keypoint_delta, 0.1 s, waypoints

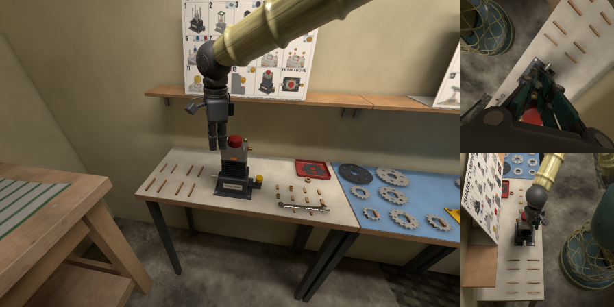R -41 288 473, -1 100 0, -20 0 98, 12. Camera 509, 0 57 82, 100 0 0

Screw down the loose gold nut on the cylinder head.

R500500509489500512511500488
